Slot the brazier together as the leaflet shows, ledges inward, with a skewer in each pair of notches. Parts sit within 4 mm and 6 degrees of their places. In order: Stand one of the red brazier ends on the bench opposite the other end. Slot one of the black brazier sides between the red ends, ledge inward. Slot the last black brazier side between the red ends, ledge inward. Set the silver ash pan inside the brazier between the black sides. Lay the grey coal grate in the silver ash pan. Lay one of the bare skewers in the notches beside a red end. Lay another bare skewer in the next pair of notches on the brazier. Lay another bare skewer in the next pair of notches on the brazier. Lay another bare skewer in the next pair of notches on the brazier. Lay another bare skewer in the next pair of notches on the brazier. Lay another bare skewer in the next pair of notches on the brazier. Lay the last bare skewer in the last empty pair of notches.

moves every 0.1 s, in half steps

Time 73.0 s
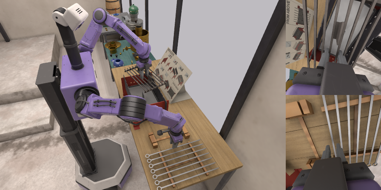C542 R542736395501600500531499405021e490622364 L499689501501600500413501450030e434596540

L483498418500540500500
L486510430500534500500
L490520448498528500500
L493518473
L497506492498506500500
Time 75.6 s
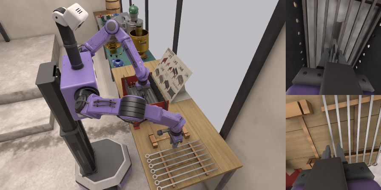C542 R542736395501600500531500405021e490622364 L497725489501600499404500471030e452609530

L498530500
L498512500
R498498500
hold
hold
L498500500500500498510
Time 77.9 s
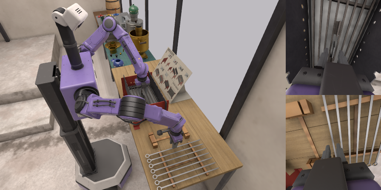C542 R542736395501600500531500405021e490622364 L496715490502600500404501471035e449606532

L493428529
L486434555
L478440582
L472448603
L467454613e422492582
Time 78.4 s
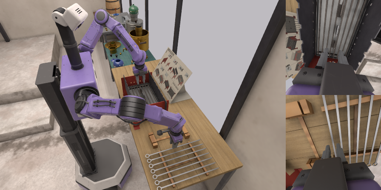C542 R542736394501600500531500405021e490622364 L492700506502600499404501471035e435599544

L462460616e418500581
L458464618502500502500e413506576
L454476618
L448490619
L442500618
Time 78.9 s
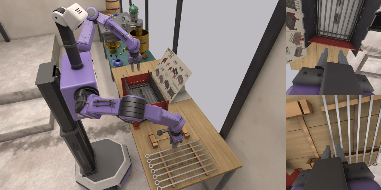C542 R542736394501600500531500405021e490622364 L482694534501600499404501471035e414601562

L439502614
L443502596502500502500e414534544
L448502581e427534536
L452502567e428568550
L457502561502500502500e425634576
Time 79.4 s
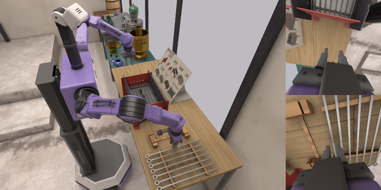C542 R542736394501600500531500405021e490622364 L469694554501600499404501471035e394610574

L459504558e428692582
L459504560e439708559
L457504559
L446502566e460690497
L430502581e446658476
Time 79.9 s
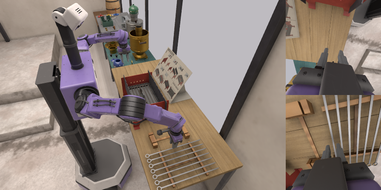C542 R542736395501600500531500405021e490622364 L459694568501600499404501472035e380657585

L415504595e432608462
L406504598e424560459
L416502585e431526466
L432502567e447506474
L459500540e469494486
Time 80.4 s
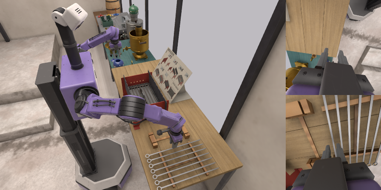C542 R541736395501600500531500405021e490622364 L440695586501600499404501471035e364673577

hold
L495500506
hold
hold
R498524500500502500500
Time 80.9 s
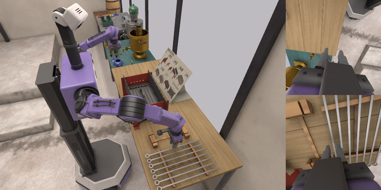C542 R542736395501600500531500405021e490622364 L439695588500600500404500471035e362672576

R498548500502502502500
R498562500
R500556500
R500534500
R500514500
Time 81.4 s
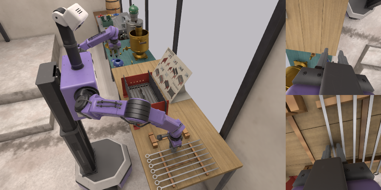C542 R541747395500600500530501405021e494629366 L439695588500600500404500471035e362672576

L498500500
R498500500500500500479
hold
hold
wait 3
Re496510483
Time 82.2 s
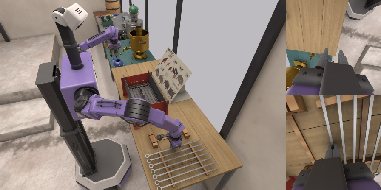C542 R541747395500600501530501405006e494629366 L439695588500600500404500471035e362672576

Re490524465
R500500500e485536452
Re482540450
Re481546452
Re481548456
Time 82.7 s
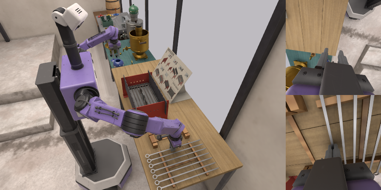C542 R541747395500600500530501405006e491637357 L439695588500600500404500471035e362672576

R500496500e482546462
R500476504e483516474
R494452513
R484432536
R471420559
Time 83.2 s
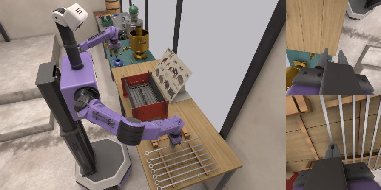C542 R540740397500600501530501405006e487639351 L439695587500600500404500471035e362672576

R463416576
R460416586e502454520
R459418590500500500500e505454527
R459418590e506452535
R457418590e505448541
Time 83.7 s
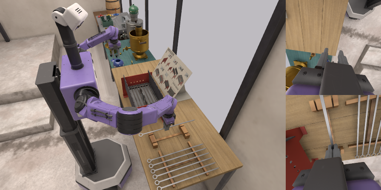C542 R531720417501600500530500405006e487628356 L439695588500600500404500471035e362672576

R457416590e505448545
R457416590e502448549
R457420592e502448555
R455436597e505452565
R452452605500502500500e511458578
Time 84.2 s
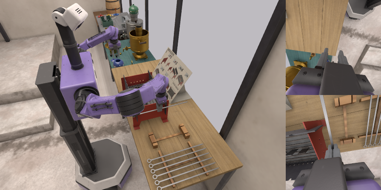C542 R521702438501600500530500405006e488615368 L439695588500600500404500471035e362672576

R449474611e514468588
R448490615e515476596
R446500617e512482602
R446500619e508488606
R446500619e504492605
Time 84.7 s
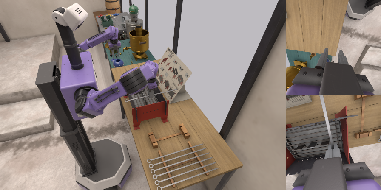C542 R509699465501600499529499404006e491609391 L439695588500600500404500471035e362672576

R446500619e498498606
R446500619e492504606
R446500619e486510605
R446498619502500500500e480514604
R446498617e476518604
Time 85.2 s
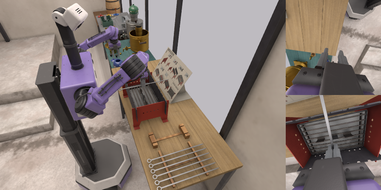C542 R496698493500600499529499404006e488610417 L439695588500600500404500471035e362672576

R446500617e476530600
R448500615e473538596
R458500598e472536581
R469500575e473528561
R483498544e484516534
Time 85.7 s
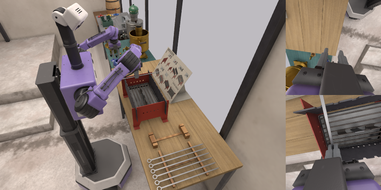C542 R484698517500600499529499404006e482617437 L439695588500600500404500471035e362672576

hold
hold
R502500498
hold
R500502500
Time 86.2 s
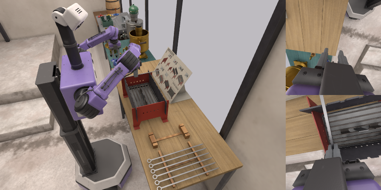C542 R483698519500600500529500404006e481618439 L439695588500600500404500471035e362672576

R502512500
R502524500
R502530500
R502530500
R500520500
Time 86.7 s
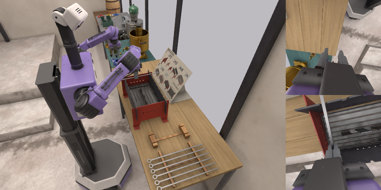C542 R484703519500600500529500404006e481620441 L439695588500600500404500471035e362672576

hold
hold
R500502498500500500515
hold
hold
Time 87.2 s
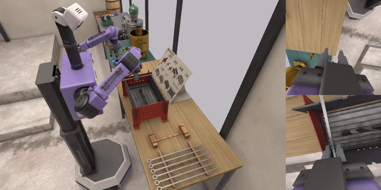C542 R484705519500600500529500404021e481620441 L439695588500600500404500471035e362672576

hold
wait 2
R502476498
R505452493
R511440475e506468466
R519448454e514466449
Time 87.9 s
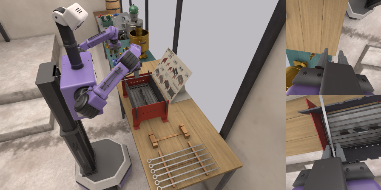C542 R485698518500600500529500404021e481617438 L439695588500600500404500471035e362672576

R535466424e527466427
R546486401e533468409
R552498385e534474397
R554502381e530480395
R552502381e524486394
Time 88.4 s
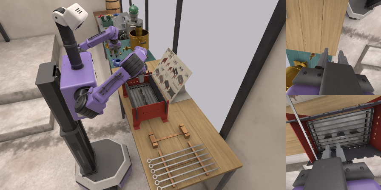C542 R495694496500600501529501404021e488610417 L439695588500600500404500471035e362672576

R552502381e518492393
R552504381e512498393
R554504381e506504392
R554502381e502508394
R554502381e496512395
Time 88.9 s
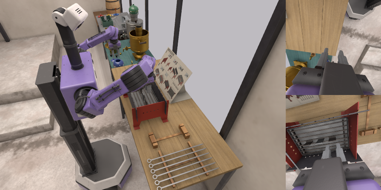C542 R507694468500600501529501404021e491609391 L439695588500600500404500471035e362672576

R554504381e492518396
R554508381e487524400
R552518383498498500500e485532406
R552530385e484538414
R551546389e485544422
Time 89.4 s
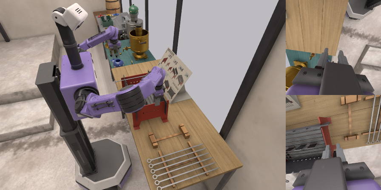C542 R519697441500600501530501405021e488616367 L439695588500600500404500471035e362672576

R549558393e488550430
R546568399e489552440
R546574401e488554446
R544576402e487554452
R544574402e487552458
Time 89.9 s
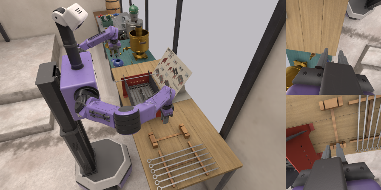C542 R530712418500600501530501405021e485628353 L439695588500600500404500471035e362672576

R543574404e488548464
R543574404e489546471
R543574404
R541572406
R535560420
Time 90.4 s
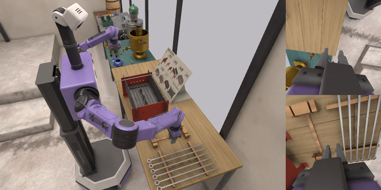C542 R540730395500600500530500405021e482638346 L439695588500600500404500471035e362672576

R527546439
R516526466
hold
R502500498
hold
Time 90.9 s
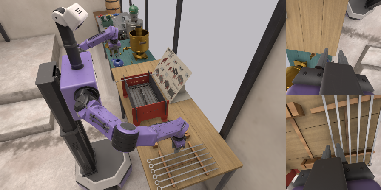C542 R544736387500600500530500405021e483641345 L439695588500600500404500471035e362672576

hold
R500524500
R500548500500498500500
R498562500e520520516
R500554500e515520512
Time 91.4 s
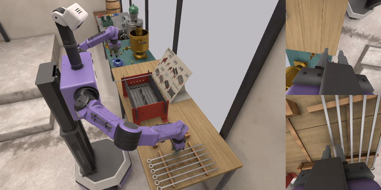C542 R544743387500600500530500405021e485643348 L439695588500600500404500471035e362672576

R500534500
R500514500
hold
R500500500500500500479
hold
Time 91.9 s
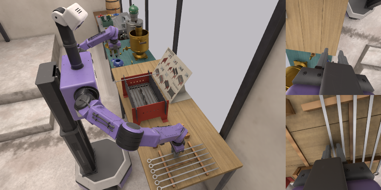C542 R544747387500600500531500405019e486645348 L439695588500600500404500471035e362672576

hold
hold
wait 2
R498476504
R495450509
R489428523
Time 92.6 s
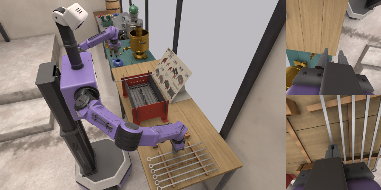C542 R543742388500600500531500405006e485643347 L439695588500600500404500471035e362672576

R481420540
R471416561e489474495
R463416578
R457420590
R457420596500502500500
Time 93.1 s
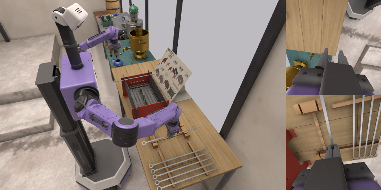C542 R536723404501600500530500405006e483636347 L439695588500600500404500471035e362672576

R455422597
R455424597e514452538
R455424595e513452544
R455424597e512448550
R454426599e511444558
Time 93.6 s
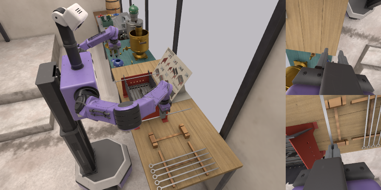C542 R525704427501600500529499404006e486623356 L439695588500600500404500471035e362672576

R452432601e513446566
R450446605e514450574
R447460611e514456584
R446478617e517464595
R446490619e517474601
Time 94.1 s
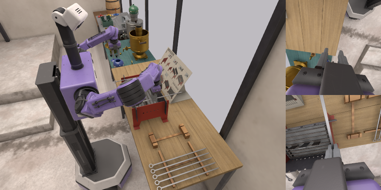C542 R513694452501600499529499404006e489612375 L439695588500600500404500471035e362672576

R446498621e514480604
R446500621e510486608
R444502620e503490609
R444502618502502500500e497496610
R444500620e491502610
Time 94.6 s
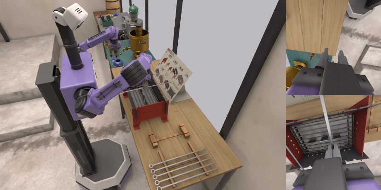C542 R500694480501600499529499404006e490608401 L439695588500600500404500471035e362672576

R446500621e485508611
R446502621e479514610
R446508617e476522606
R457518596
R470526569
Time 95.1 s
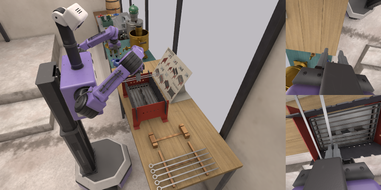C542 R488696506500600499529499404006e485612426 L439695588500600500404500471035e362672576

R486520537
hold
R500502502
hold
hold
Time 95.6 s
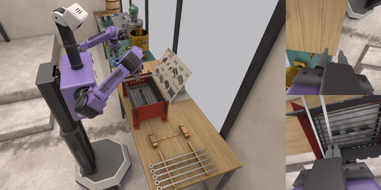C542 R487698509501600500529500404006e484614430 L439695588500600500404500471035e362672576

R500512502
R500524500
R500532500
R500530498
R500520500
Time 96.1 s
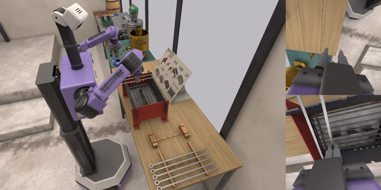C542 R487704509500600500529500404006e485615432 L439695588500600500404500471035e362672576

hold
hold
R500502500500500500515
hold
hold
hold
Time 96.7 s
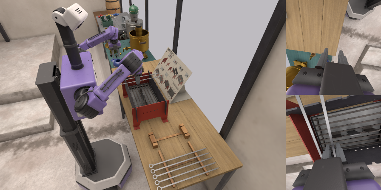C542 R487705509500600500529500404021e485616432 L439695588500600500404500471035e362672576

hold
hold
R500474498e501492492
R502450496e498482484
R505432489e497472473
R511432475e498470466
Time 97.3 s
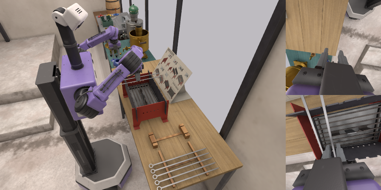C542 R487696508501600500529500404021e485613429 L439695588500600500404500471035e362672576

R524448446e509470443
R538470418e517474421
R548490395e523480404
R554498385e522488396
R554502381e519494391
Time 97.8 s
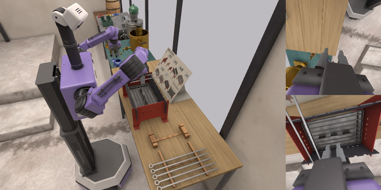C542 R497690487501600500529500404021e488607410 L439695588500600500404500471035e362672576

R554504379e513500391
R554504379e507506390
R554504379e500512391
R554504379e494516393
R554506379e490522396
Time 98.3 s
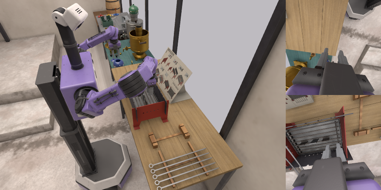C542 R510691459500600501529500404021e489609384 L439695588500600500404500471035e362672576

R556514380e487530400
R554522381e485536406
R554534383498498500500e484544412
R553542387e483548420
R551554389e484552428
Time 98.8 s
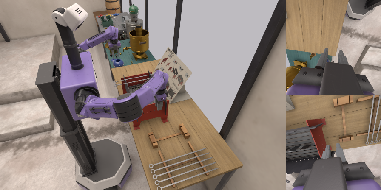C542 R522697432500600501530501404021e486618361 L439695588500600500404500471035e362672576

R549562393e483554436
R546568395e484556444
R546572397e484556450
R548572397e483554456
R546572397e482550462
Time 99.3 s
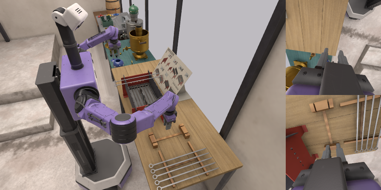C542 R533713408500600501530500404021e482631348 L439695588500600500404500471035e362672576

R546570397e485546470
R546572399e489542477
R546572401e492536483
R543572404e499530492
R535566422e504524498
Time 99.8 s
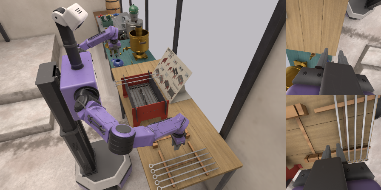C542 R544730385500600500530500404021e479640343 L439695588500600500404500471035e362672576

R527556443e508518503
R516534470e506514503
hold
R500502498
R500500500500498500500
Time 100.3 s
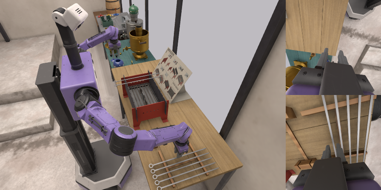C542 R546736379500600500530500404021e480643343 L439695588500600500404500471035e362672576

hold
R500500500
R500504500
R500524500
R500546500
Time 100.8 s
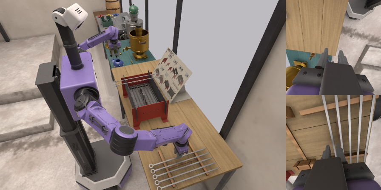C542 R546739379500600500530500405021e481644343 L439695588500600500404500471035e362672576

R500558500
R500554500
R500534500
hold
R500502500
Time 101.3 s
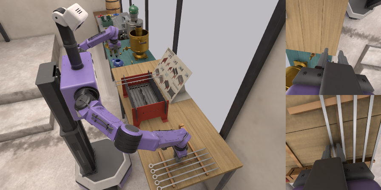C542 R546747379500600500530500405021e485646347 L439695588500600500404500471035e362672576

R500500500500500498479
hold
hold
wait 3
R498476504
R495452509
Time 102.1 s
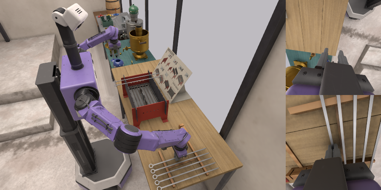C542 R546747379501600500530500405006e484645346 L439695588500600500404500471035e362672576

R489430523
R481424538e482482486
R471422561e485480490
R463424578500502502500e494476499
R457426592
